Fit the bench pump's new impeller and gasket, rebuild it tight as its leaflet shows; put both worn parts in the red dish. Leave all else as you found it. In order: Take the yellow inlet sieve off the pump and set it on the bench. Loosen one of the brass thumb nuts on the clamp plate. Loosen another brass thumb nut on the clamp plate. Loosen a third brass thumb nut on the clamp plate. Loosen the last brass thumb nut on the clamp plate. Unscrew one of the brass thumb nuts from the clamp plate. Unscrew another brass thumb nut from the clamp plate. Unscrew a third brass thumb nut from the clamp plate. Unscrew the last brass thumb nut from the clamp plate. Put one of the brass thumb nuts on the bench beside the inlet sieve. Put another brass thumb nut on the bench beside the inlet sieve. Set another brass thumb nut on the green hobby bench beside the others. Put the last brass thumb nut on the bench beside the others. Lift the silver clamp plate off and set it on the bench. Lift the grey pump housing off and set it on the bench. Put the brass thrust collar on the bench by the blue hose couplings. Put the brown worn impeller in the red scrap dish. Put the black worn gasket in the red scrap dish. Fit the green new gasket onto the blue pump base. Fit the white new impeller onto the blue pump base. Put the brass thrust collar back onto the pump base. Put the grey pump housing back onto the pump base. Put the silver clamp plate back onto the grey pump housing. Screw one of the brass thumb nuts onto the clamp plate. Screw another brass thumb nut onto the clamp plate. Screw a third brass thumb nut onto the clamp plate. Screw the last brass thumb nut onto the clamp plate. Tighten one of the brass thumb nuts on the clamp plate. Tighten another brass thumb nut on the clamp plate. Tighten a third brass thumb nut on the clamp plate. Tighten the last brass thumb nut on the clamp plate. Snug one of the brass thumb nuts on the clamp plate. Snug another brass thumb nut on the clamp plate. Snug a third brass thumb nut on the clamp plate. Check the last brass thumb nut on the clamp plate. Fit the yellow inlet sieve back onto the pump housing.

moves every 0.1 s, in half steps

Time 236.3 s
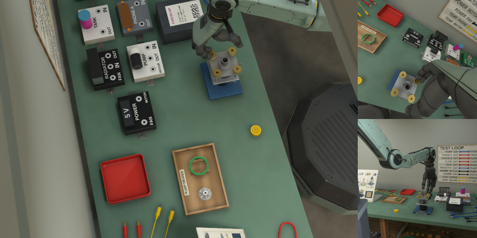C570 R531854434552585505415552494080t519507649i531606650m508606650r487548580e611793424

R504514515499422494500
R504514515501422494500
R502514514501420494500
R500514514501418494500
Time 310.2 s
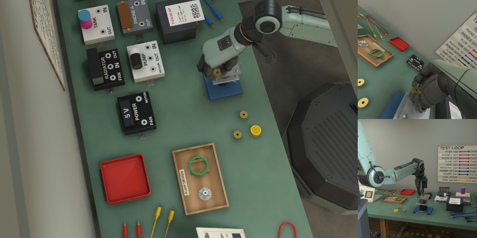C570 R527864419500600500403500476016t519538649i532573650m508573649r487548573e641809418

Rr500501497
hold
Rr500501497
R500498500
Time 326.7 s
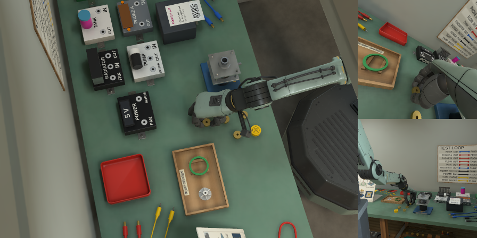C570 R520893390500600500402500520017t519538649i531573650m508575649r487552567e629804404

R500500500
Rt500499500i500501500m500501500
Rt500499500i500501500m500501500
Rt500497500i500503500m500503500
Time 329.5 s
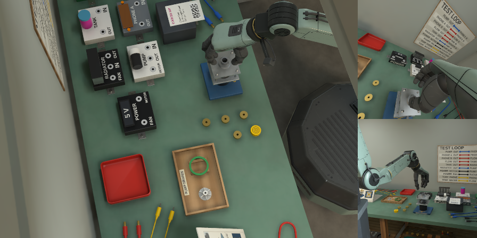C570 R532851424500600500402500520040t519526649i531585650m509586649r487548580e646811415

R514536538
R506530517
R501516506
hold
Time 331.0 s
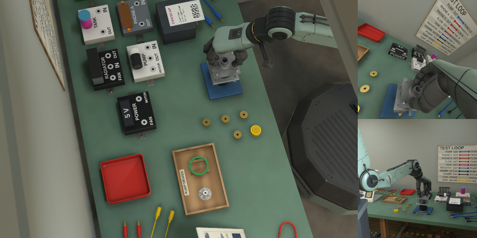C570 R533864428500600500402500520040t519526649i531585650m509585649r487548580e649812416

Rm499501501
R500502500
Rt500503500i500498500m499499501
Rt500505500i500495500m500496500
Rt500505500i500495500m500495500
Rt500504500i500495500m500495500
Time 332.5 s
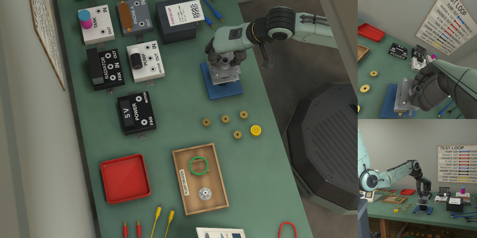C570 R533865428500600500402500520026t520533648i531579650m508578649r487548573e649812416

Rr500501497
hold
Rr500501497
hold
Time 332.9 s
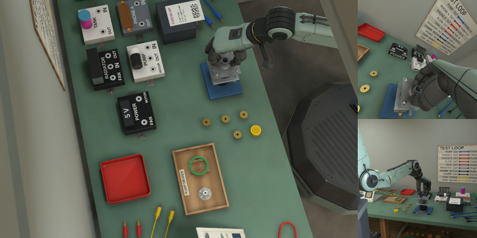C570 R533865428500600500402500520026t520533648i531579650m508578649r487550570e649812416

R500498500
R500496500r500502498
R500494500
R500490500
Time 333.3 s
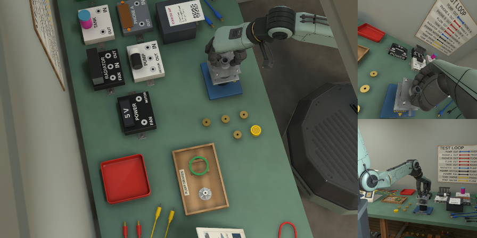C570 R533864428500600500402500520026t520533648i531579650m508578649r487552567e649812416

R500488500
R500486500
R500480500
R500476500
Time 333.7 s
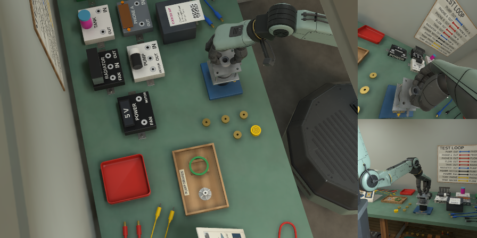C570 R533860428500600500402500520026t520533648i531579650m508578649r487552567e649812416

R500476500
R500478500
R500486500
hold
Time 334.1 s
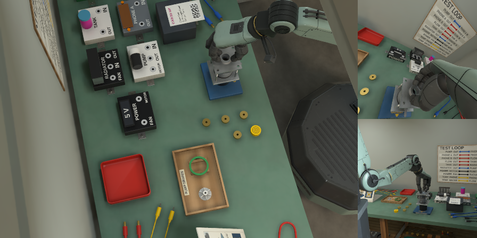C570 R533856428500600500402500520026t520533648i531579650m508578649r487552567e649812417

hold
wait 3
R503480490
R507464475
R516470446500498500500
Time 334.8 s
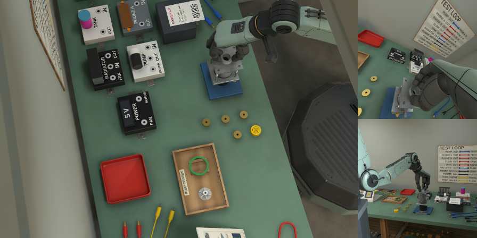C570 R534852426500600500402500520026t520533648i531579650m508578649r487552567e649812416

R526486418
R530500403
R530510399
R532520399
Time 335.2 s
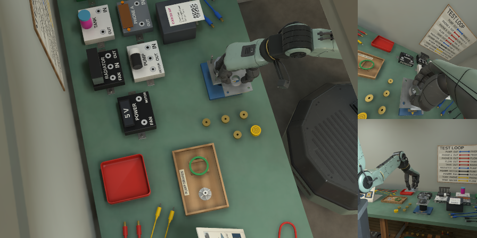C570 R540852405500600501402500519026t520533648i531579650m508578649r487552567e655813412

R530526403498500500500
R529532405
R529536405
R529544407
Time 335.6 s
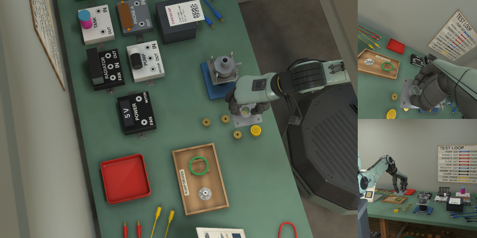C570 R547859384500600500402500520026t520533648i531579650m508578649r487552567e659814408

R527550410
R526558416
R523566424
R519572438
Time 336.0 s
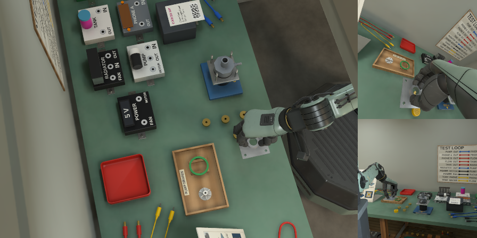C570 R553872365500600501402500520026t520533648i531579650m508578649r487552567e659813405

R514570453
R507558473
R503542488
R500530496
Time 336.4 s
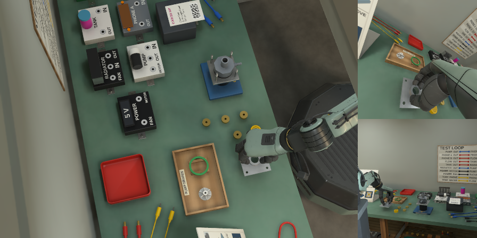C570 R555885358500600500402500519026t520533648i531579650m508578649r487552567e657813402

R500526498
R500524500
R500522500
R502514502
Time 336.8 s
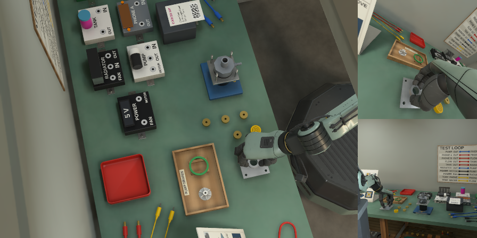C570 R555891357500600500402500519026t520533648i531579650m508578649r487552567e655812401

hold
hold
R500498500
Rt501514497i499493498m499493498
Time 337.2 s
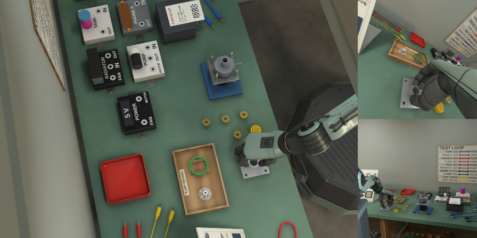C570 R555892357500600500402500519026t520533648i531579650m508578649r487552567e656813402

Rt500505499i500498499m500498499
R500500500t500499500i500501500m500501500
hold
Rt500499500i500501500m500501500
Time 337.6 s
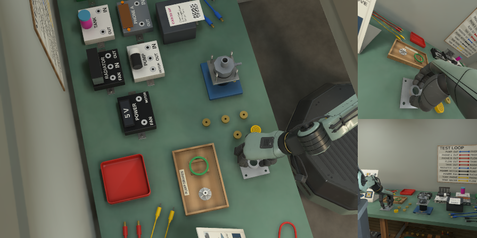C570 R555892357500600500402500519030t519531648i532580650m508580650r487552567e655813401

Rm500501500
Rt500497500i500503500m500503500
Rt500495500i499505500m500505500r500499503
Rr500498506
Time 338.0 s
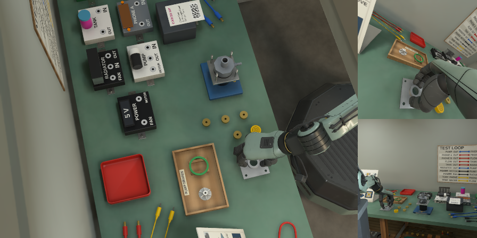C570 R555892357500600500402500519037t519528648i531584650m508584650r487551569e655812401

Rt500498500r500499506
Rr500499507
Rr500499506
Rr500498505
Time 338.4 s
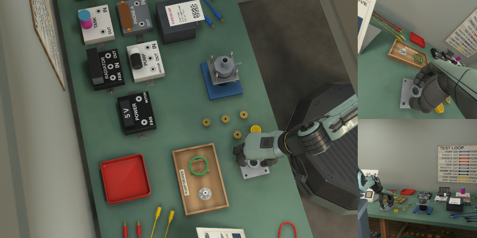C570 R555892357500600500402500519040t519527648i531586650m508585650r487549577e655813401

Rr500499503
hold
R500494500
R500490500
R500484500
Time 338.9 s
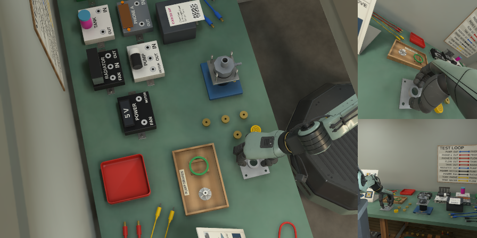C570 R555891357500600500402500519040t519527648i531586650m508585650r487548579e656813402

R500478500
hold
R500496500
hold
hold
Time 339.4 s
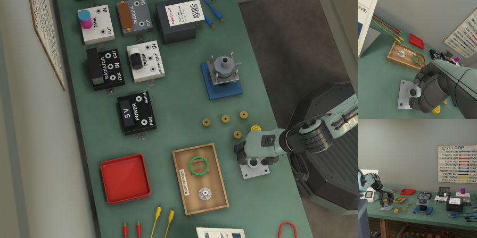C570 R555888357500600500402500519040t519527648i531586650m508585650r487548579e656813402

R497480508t500501500i500499500m500498500
R493460521t500505500i500496500m500495500
R487448541
R481442560t500504500i500496500m500496500
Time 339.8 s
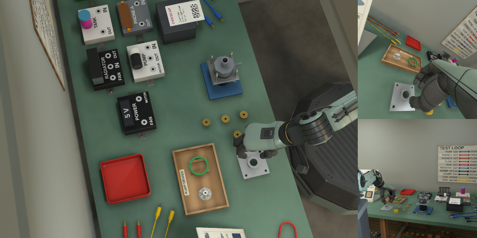C570 R553880362500600500402500519033t519530648i531583650m508581650r487548579e658813404

R477442574t500501500i500499500m500499500
R475444580t501506499i500497500m500497499r500500499
R474448584t500501500i500498500m500499500r500500501
R474454588t500504499m500497499r499500500
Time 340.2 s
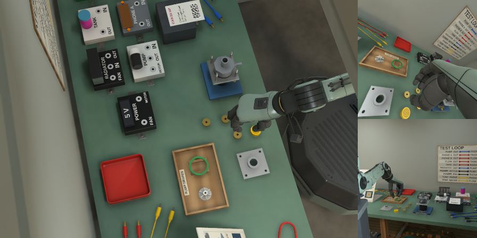C570 R549869377500600499402500519027t520534648i531580650m508579649r487548579e659814408

R474456588t500509498i499495499m500495499r500501497
R473458590t500499500i500499500m500500501r500500501
R471462589t500497501i500501500m500502501r500500501
R471466591
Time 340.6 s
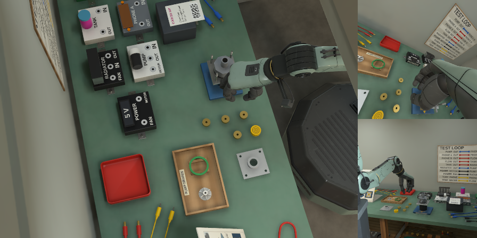C570 R542858400500600499402500519023t520536648i530578650m508577650r487548579e657813411

R471470593m500502500
R471476593
R472490587
R475502576
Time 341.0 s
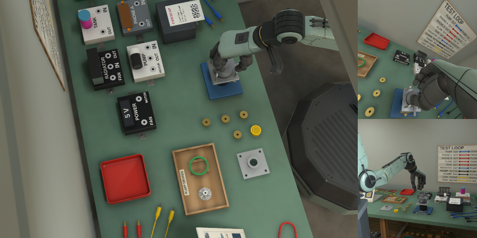C570 R535853420500600499402500519026t520534648i531579650m508579650r486549580e650812415

R484514550
R493520527
R499514510
hold
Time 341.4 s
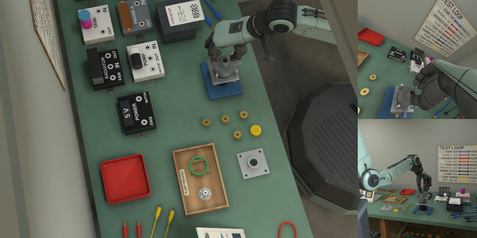C570 R533857428500600499402500519026t520534648i531579650m508579650r486549580e648812417

hold
hold
hold
hold
R500520500
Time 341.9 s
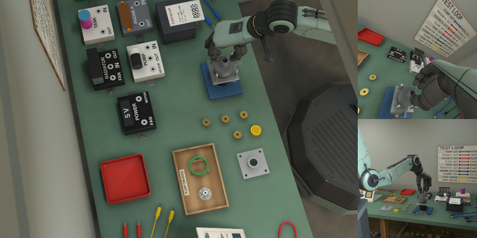C570 R533857428500600500402500519026t520534648i531579650m508579650r486549580e648812417

R502538500
R502538500
R500528500
R500514500
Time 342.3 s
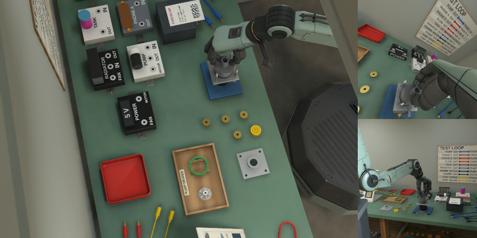C570 R533864428500600500402500519026t520534648i531579650m508579650r486549580e649812417

R502504498
hold
hold
Rt500501500i500499500m500498500
Rt500504500i500496500m500495500
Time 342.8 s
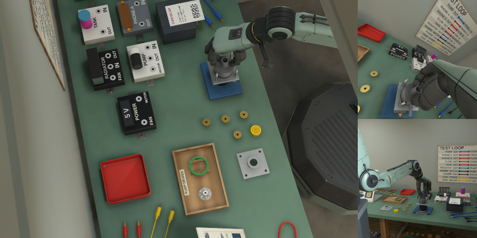C570 R533865428500600500402500519026t520534648i531579650m508579650r486549580e649812417

hold
Rt500504500i500496500m500495500
Rt500503500i500496500m500495500
Rt500503500i500496500m500495500
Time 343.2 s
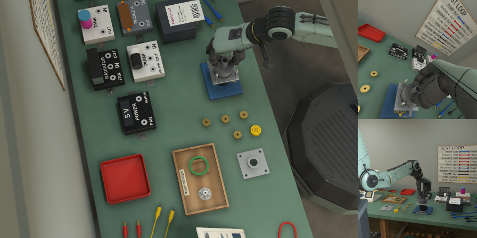C570 R533865428500600500402500519017t520538649i531574650m508573650r486549580e649812417

Rt500499500i500496500m500500499
Ri500496500m500501499
Rt500504499i500499500m500497499
Rt501512497i499497498m500493498r500500498
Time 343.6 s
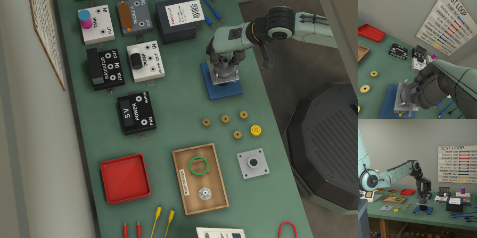C570 R533864428500600500402500519016t520537649i531571650m508573650r486549580e649812416

Rt501513497r500500496
Rt501513496i499495498m499494497
Rt501513496m499493497r500500496
Rr500500497
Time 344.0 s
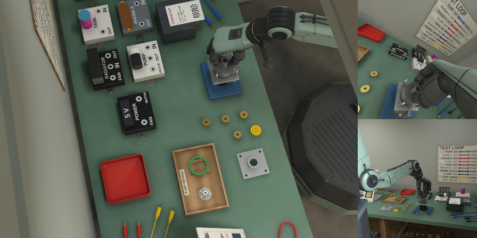C570 R533865428500600500402500519013t520540648i531572649m508571649r486549575e649812417

Rt500512497r500500497
Rr500501497
hold
Rr500501497
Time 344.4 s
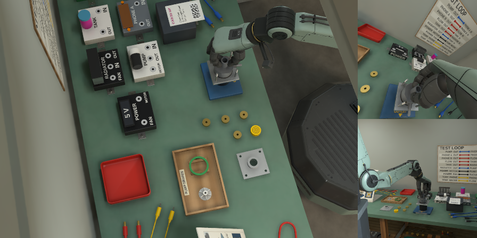C570 R533865428500600500402500519013t520540648i531572649m508571649r486549572e649812417

hold
R500498500r500501497
R500496500
R498494500
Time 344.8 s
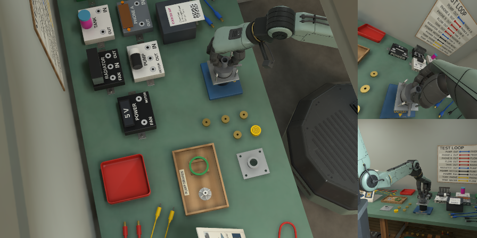C570 R533864428500600500402500519013t520540648i531572649m508571649r486551568e649812417

R500492500r500501499
R500488500
R500486500
R500482500
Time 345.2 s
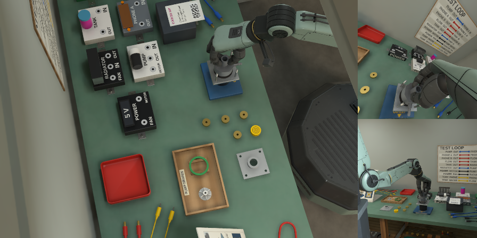C570 R533862428500600500402500519013t520540648i531572649m508571649r486551568e649812417

R500478500
R500476500
R500478500
R500486500
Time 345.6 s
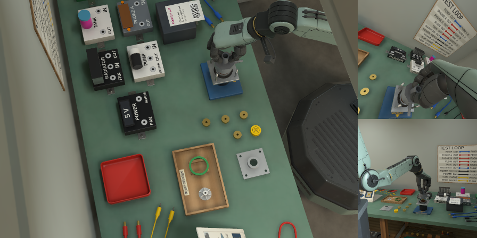C570 R533857428500600500402500519013t520540648i531572649m508571649r486551568e649812417

hold
hold
hold
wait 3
R500478500t499512496
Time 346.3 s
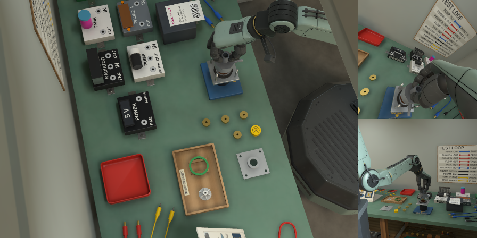C570 R533856428500600500402500519013t520540648i531572649m508571649r486551568e648812417

R496456498
R479442488t499513496i499494498m500492497
R461442473
R437460456t500515496i499493498m500491497
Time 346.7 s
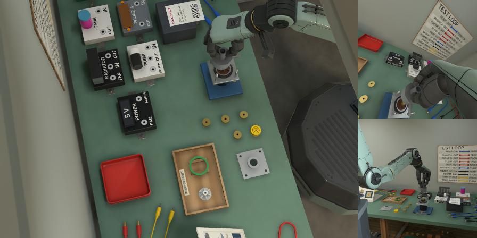C570 R529845425500600500402500519013t519540648i531571649m508571650r486551568e642810416

R420482444
R414498440t500516495m500491496
R416512440t501518494i499492497m499490495
R424528445
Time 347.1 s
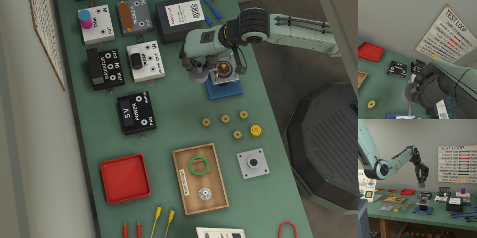C570 R510844412501600500402501519012t519540648i531571649m508571650r486551568e625803413

R433542452
R452546466i498493498
R472544481
R491538493
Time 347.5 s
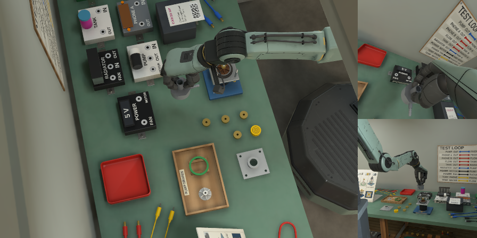C570 R499854404501600500402501519011t519540648i531572650m507570649r486551568e615796409

R500530498
R502526500
R502526502
R500526502
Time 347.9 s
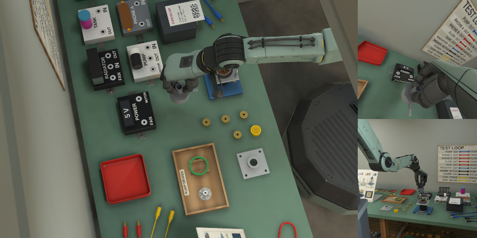C570 R499860404500600500402500519012t519540648i531572650m507570649r486551568e615796409

R500528500
R500526500
R502526500
R500524500
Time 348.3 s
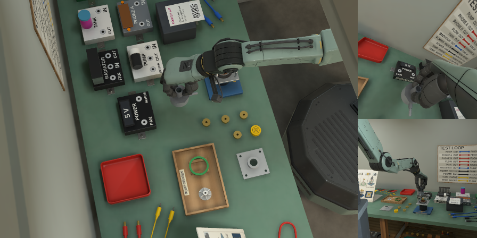C570 R499866404500600500402500519012t519540648i531572650m507570649r486551568e614796409

R500524500
R500526500
R502526500
R500524500
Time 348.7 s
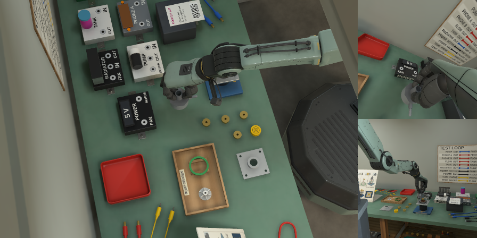C570 R499872404500600500402500519012t519540648i531572650m507570649r486551568e613795409

R500524500t501516495i498491497
R500524500
R500526500
R500526500
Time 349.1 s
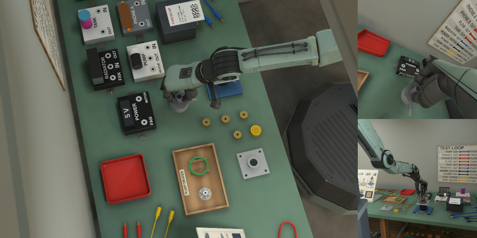C570 R499878404500600500402500519012t519540648i530572650m507570649r486551568e611793409

R500524500
R500524500
R500522500
R500512500
